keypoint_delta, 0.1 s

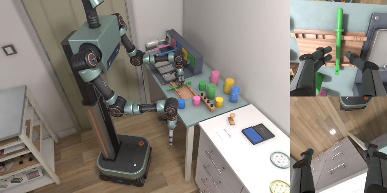R 58 1046 818, 0 100 0, 22 0 98, 126, tips 0 -75 146, 12 74 147, -12 74 147. L 158 1072 1344, -1 100 0, -33 0 94, 34, tips 0 26 145, 12 -25 147, -12 -25 146. Base. Camera 1976, -7 66 74, 99 10 0

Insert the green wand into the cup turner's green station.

R500500500t500500500i500500500m500500500 L500502498499500503503500495t500501500i500499500m500501500 B500500500
